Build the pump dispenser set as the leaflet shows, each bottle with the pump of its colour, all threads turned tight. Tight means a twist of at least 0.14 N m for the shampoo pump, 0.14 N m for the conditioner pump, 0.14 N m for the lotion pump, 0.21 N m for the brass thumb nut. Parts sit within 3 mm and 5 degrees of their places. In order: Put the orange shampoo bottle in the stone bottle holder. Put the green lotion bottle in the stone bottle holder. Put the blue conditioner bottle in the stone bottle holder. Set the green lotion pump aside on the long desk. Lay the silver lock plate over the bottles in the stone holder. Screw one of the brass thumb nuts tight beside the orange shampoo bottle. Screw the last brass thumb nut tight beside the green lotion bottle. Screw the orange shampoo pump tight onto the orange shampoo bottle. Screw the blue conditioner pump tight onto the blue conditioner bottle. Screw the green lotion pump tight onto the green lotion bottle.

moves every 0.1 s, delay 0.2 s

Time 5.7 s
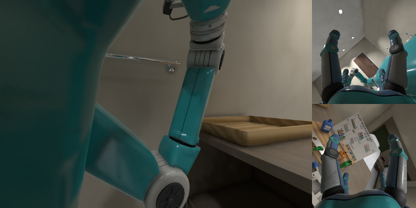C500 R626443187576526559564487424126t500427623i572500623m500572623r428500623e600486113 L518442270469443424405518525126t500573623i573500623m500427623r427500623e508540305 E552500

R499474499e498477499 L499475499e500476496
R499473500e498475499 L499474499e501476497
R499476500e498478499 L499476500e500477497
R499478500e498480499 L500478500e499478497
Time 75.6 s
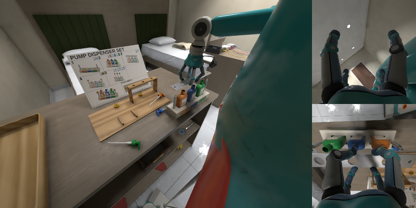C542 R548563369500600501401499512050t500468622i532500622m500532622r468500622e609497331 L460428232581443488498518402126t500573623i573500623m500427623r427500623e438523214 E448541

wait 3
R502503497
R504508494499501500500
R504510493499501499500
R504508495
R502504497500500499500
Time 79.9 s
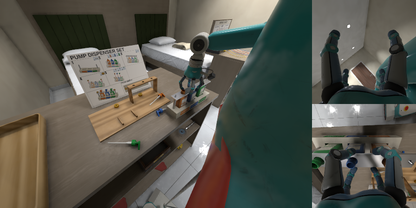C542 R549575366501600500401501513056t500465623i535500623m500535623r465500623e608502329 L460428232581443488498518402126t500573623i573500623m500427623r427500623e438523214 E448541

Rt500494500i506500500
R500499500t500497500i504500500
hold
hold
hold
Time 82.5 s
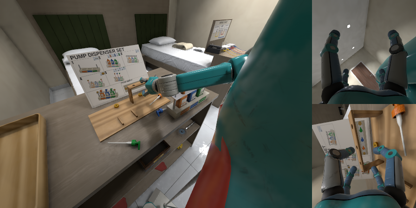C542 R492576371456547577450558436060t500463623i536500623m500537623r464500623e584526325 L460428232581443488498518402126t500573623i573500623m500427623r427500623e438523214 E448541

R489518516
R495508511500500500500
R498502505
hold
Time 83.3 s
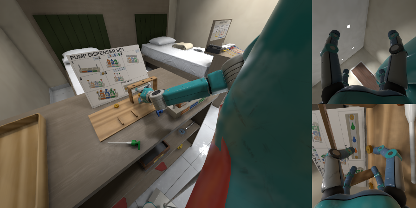C542 R484591378454542579453564439060t500463623i536500623m500537623r464500623e570532322 L460428232581443488498518402126t500573623i573500623m500427623r427500623e438523214 E448541

R492510515
R490508516
R491503517
R492500516
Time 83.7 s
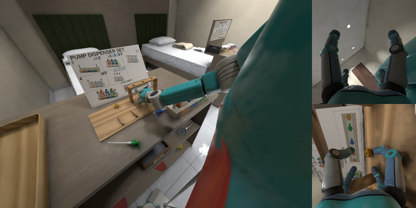C542 R482595383454541579453564439060t500463623i536500623m500537623r464500623e565533322 L460428232581443488498518402126t500573623i573500623m500427623r427500623e438523214 E448541

R494499513
R495499510m500501500
R496499507
R497499504m500502500
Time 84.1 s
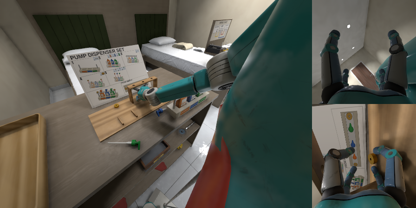C542 R478596390454542579453564439059t500463623i536500623m500536623r464500623e557532324 L460428232581443488498518402126t500573623i573500623m500427623r427500623e438523214 E448541

R499499502
hold
hold
hold
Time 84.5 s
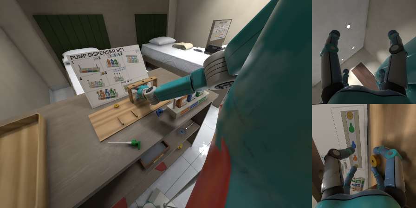C542 R477596391454542578453564439059t500463623i536500623m500536623r464500623e555531325 L460428232581443488498518402126t500573623i573500623m500427623r427500623e438523214 E448541

R500500500
Rm500503501
R500499500
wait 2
Rm500503500
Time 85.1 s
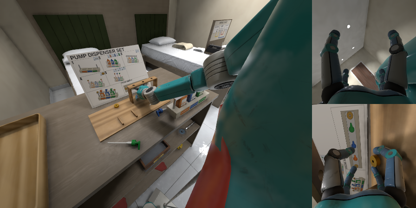C542 R477596392454542578453564439060t500463623i536500623m500536624r464500623e555531325 L460428232581443488498518402126t500573623i573500623m500427623r427500623e438523214 E448541

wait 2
R500499500501500500500t500502500i498500500m500499500r502500500
R499500500502500500500t500510500i490500500m500490500r510500500
Rt500503499i495500499m500495499r505500499
R500500501t500508498i488500497m500488497r512500497
R500500500t500513496i482500494m500482494r518500494
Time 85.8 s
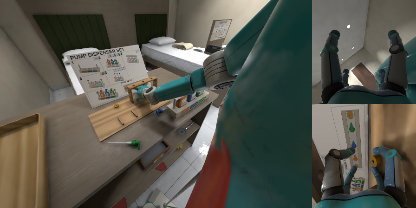C542 R477596392454541579453564439054t500466623i534500623m500534623r466500623e554531324 L460428232581443488498518402126t500573623i573500623m500427623r427500623e438523214 E448541

Rt500515496i481500493m500481493r519500493
Rt500511497i483500494m500484494r515500495
Rt500504499i485500495r506500498
Rt500491504i503500502m500503502r486500506
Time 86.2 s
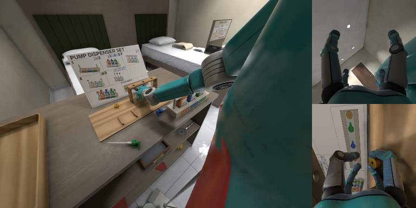C542 R476597392454541579453565440030t500480620i524500621m500524621r484500618e553532324 L460428232581443488498518402126t500573623i573500623m500427623r427500623e438523214 E448541

Ri504500503m500503503
Ri503500502m500503502r487500505
Rm500501501
R501499500
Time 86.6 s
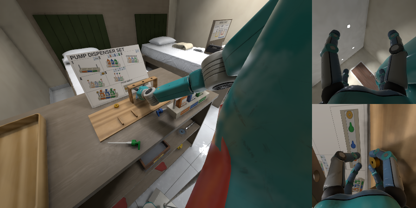C542 R476597392454540579453565440036t500477622i526500623m500526623r480500621e553532324 L460428232581443488498518402126t500573623i573500623m500427623r427500623e438523214 E448541

R501500500i499500499m500499499
hold
R500500499i499500499
R500501499t500504500i495500499m500495500r503500500
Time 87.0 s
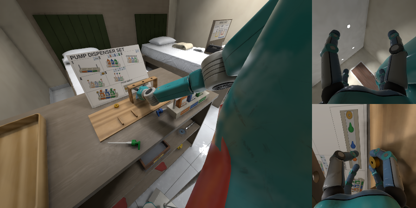C542 R477597392454540579453565440038t500474623i527500624m500526623r475500623e553532324 L460428232581443488498518402126t500573623i573500623m500427623r427500623e438523214 E448541

Ri499500500m500501500r504500500
Rt500504500m500501500r504500500
R501500500t500504500r504500500
Rt500501499i496500498m500497499r502500499
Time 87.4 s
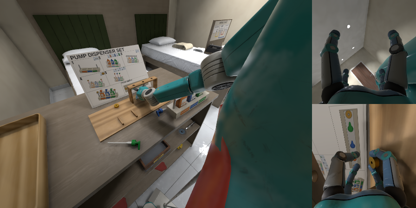C541 R476598392454540579453565440033t500478623i526500623m500525623r477500623e553532324 L460428232581443488498518402126t500573623i573500623m500427623r427500623e438523214 E448541

Rt500504498i490500497m500491497r507500497
Rt500507496i485500494m500486494r512500494
R501500500t500508496i483500493m500484493r513500494
Rr508500496
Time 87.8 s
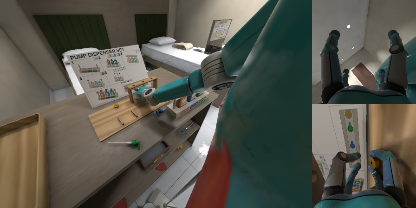C542 R476598392454540579453565440028t500482621i524500623m500523622r482500621e553532324 L460428232581443488498518402126t500573623i573500623m500427623r427500623e438523214 E448541

Rt500502499
Rr501500500
hold
hold
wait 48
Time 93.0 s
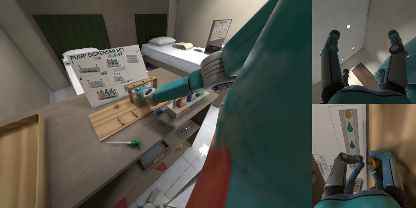C542 R476598392454541579453565440020t500488618i523500622m500522622r492500617e552532324 L460428232581443488498518402126t500573623i573500623m500427623r427500623e438523214 E448541

hold
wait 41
R501496499
R502494497
R505493491
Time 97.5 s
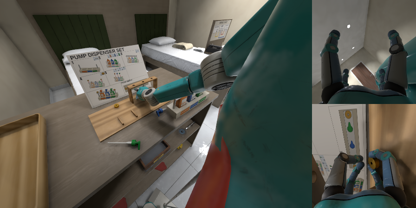C542 R476598392454541579453565440020t500488618i523500622m500522622r492500617e552532324 L460428232581443488498518402126t500573623i573500623m500427623r427500623e438523214 E448541

R509493483
R512491476
R512489470
R510486464
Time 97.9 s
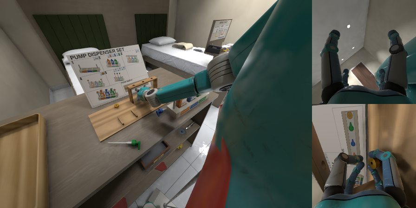C542 R479596387454541579453565440020t500488618i523500622m500522622r492500617e558532323 L460428232581443488498518402126t500573623i573500623m500427623r427500623e438523214 E448541

R509484458
R508486454
R509491452
R511497452
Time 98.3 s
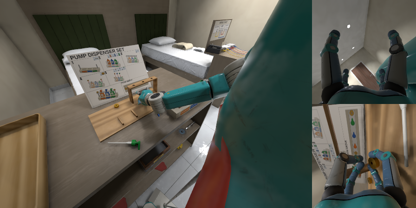C542 R484590370454541579453565440020t500488618i523500622m500522622r492500617e570534320 L460428232581443488498518402126t500573623i573500623m500427623r427500623e438523214 E448541

R514502452
R517506455
R519510460
R517513468e510504484
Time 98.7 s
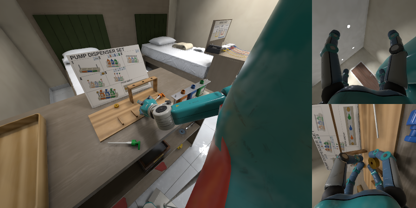C542 R489589350454541579453565440020t500488618i523500622m500522622r492500617e579537311 L460428232581443488498518402126t500573623i573500623m500427623r427500623e438523214 E448541

R513515478
R508515488
R504513495
R501507499
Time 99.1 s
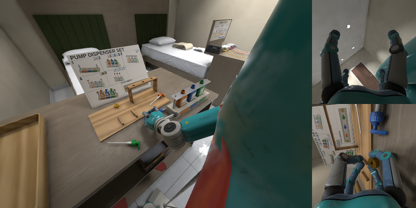C542 R496596338455541579453565440020t500488618i523500622m500522622r492500617e583539304 L460428232581443488498518402126t500573623i573500623m500427623r427500623e438523214 E448541

hold
hold
hold
hold
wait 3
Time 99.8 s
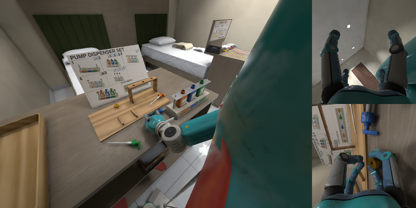C542 R496599337455540579453565440020t500488618i523500622m500522622r492500617e582540302 L460428232581443488498518402126t500573623i573500623m500427623r427500623e438523214 E448541

R501500499
R501502499
R500503499
R500502500
R501499500
hold
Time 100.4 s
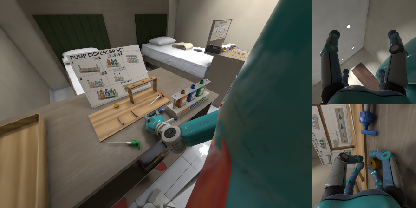C541 R496599337455540579453565440020t500488618i523500622m500522622r492500617e582540302 L460428232581443488498518402126t500573623i573500623m500427623r427500623e438523214 E448541

hold
hold
hold
hold
hold
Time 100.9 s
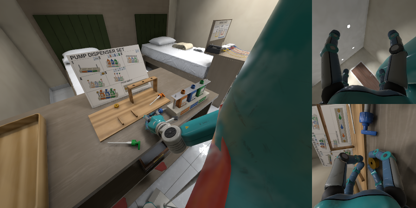C542 R496599337455541579453565440020t500488618i523500622m500522622r492500617e582540302 L460428232581443488498518402126t500573623i573500623m500427623r427500623e438523214 E448541

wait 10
R500499500t500499501i486500494m500488495r498500501
Rt500492503i494500498m500495499r490500504
Rt500485504i503500500m500504501r482500506
Rt500485504i506500501m500507501r481500505
Rm500507501
Ri505500501m500507501
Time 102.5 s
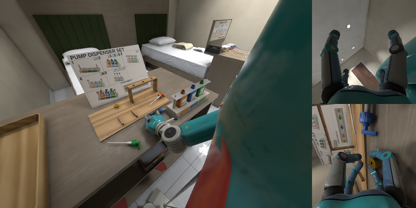C542 R496599337455541579453565440029t500481621i525500623m500523622r484500620e582540302 L460428232581443488498518402126t500573623i573500623m500427623r427500623e438523214 E448541

Ri505500500m500507501
Ri505500500m500508501
Ri505500500m500508501
Ri505500501m500508501
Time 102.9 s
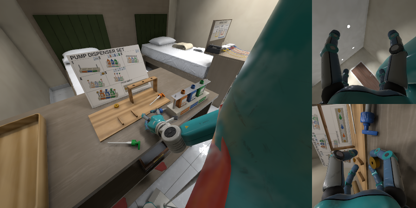C541 R496599338455540579453565440042t500471623i528500622m500526623r471500623e582540302 L460428232581443488498518402126t500573623i573500623m500427623r427500623e438523214 E448541

Ri505500501m500509501
Ri506500501
Rm500509501
R501497499499499497500i505500501
R501488499496498492500m500509501
R500484500492497487500t500503499i497500500m500499500r503500500
R500485500488495482500t500507498i489500498m500488498r508500498
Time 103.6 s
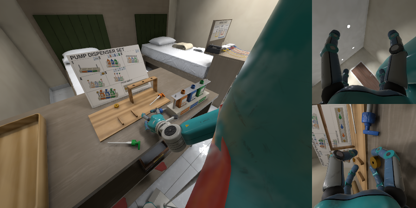C542 R496598337455543578456565439047t500471623i532500623m500532623r471500623e583540302 L460428232581443488498518402126t500573623i573500623m500427623r427500623e438523214 E448541

R499489500486492480500t500510497i484500495m500481495r513500496
R499492500485491479500t500499500i499500500m500499500r499500500
R500494500484490479500t500495502m500504502r494500502
R500495499483489480500t500494502
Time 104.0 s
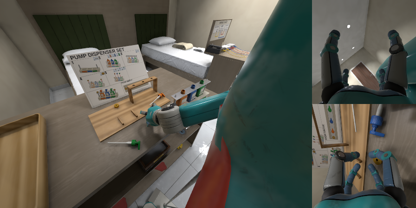C542 R496593337463567565479562424029t500479621i521500621m500521621r480500621e585535310 L460428232581443488498518402126t500573623i573500623m500427623r427500623e438523214 E448541

R500496500482489481500m500503501
R500497500482488482500
R500498500482488483500
R500498499481487484500
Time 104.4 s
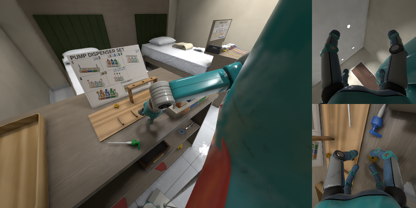C542 R496592337477589540509543410041t500473623i527500623m500527623r473500623e579529324 L460428232581443488498518402126t500573623i573500623m500427623r427500623e438523214 E448541

R500498499480487485500
R500498500480487487500
R500498500484490490500
R500498499492495495500
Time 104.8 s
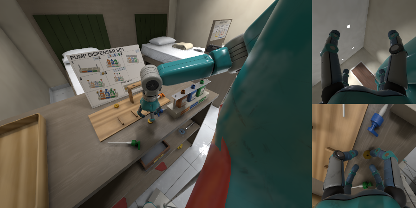C542 R497592336494599511534513407042t500472623i527500623m500528623r472500623e571522334 L460428232581443488498518402126t500573623i573500623m500427623r427500623e438523214 E448541

hold
R501498499499500500500
hold
R500499500
